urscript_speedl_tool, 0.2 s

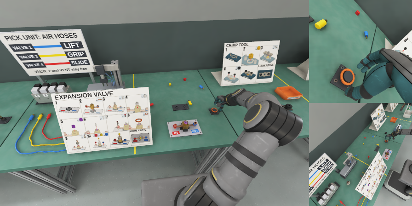R 381 609 543, -1 100 0, 3 0 100, 46, tips 13 10 105, 18 69 105, 4 69 105. Base. Camera 656, 0 72 69, 100 0 0

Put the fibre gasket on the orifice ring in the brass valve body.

speedl(in_tool([-0.002, 0.002, 0.003, 0.00, 0.00, 0.00]), a=5)
rq_move(107)
set_thumb([0.000, 0.000, 0.000])
set_index([0.000, 0.000, 0.000])
set_middle([0.000, 0.000, 0.000])
set_base([0.000, 0.000, 0.00])
